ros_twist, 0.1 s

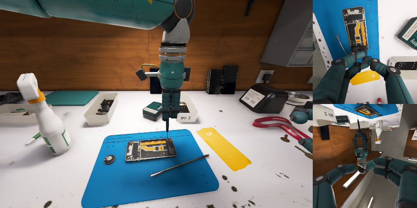R 338 -222 932, 50 87 0, -87 50 -1, 33, tips 0 -26 130, 12 25 131, -12 24 131. L 473 -40 863, 0 -1 -100, 100 -7 0, 0, tips 0 9 145, 12 -7 147, -12 3 143. Base. Head -1 29. Camera 198 -1 1047, 88 -1 -48, -1 -100 0

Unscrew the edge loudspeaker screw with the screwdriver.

right_twist: {linear: {x: 0.000, y: 0.000, z: 0.000}, angular: {x: 0.00, y: 0.00, z: 0.00}}
right_gripper: {position: 0.034}
right_thumb: {thumb_x: 0.000, thumb_y: 0.000, thumb_z: 0.000}
right_index: {index_x: 0.000, index_y: 0.000, index_z: 0.000}
right_middle: {middle_x: 0.000, middle_y: 0.000, middle_z: 0.000}
left_twist: {linear: {x: 0.003, y: -0.005, z: 0.001}, angular: {x: -0.01, y: -0.01, z: 1.16}}
left_gripper: {position: 0.000}
left_thumb: {thumb_x: 0.000, thumb_y: 0.000, thumb_z: 0.000}
left_index: {index_x: 0.000, index_y: 0.000, index_z: 0.000}
left_middle: {middle_x: 0.000, middle_y: 0.000, middle_z: 0.000}
cmd_vel: {linear: {x: 0.000, y: 0.000}, angular: {z: 0.00}}
head: {pan: 0.00, tilt: 0.00}
